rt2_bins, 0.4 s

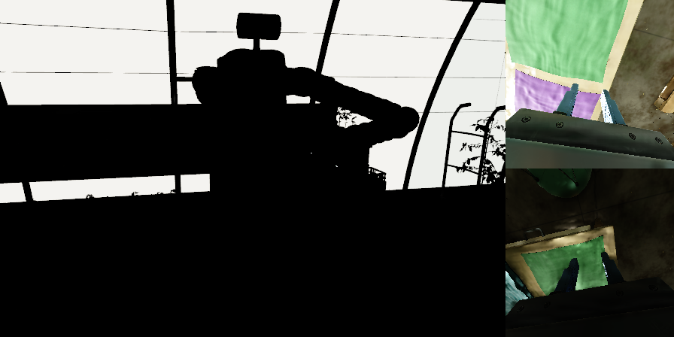R 535 179 906, 0 -7 -100, 0 100 -7, 42. L 769 178 904, 0 -6 -100, 0 100 -6, 42. Base. Camera 1862 -415 1282, -95 22 -23, 22 98 1

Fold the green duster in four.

0 128 128 128 128 128 128 157 128 128 128 128 128 128 158 128 143 128
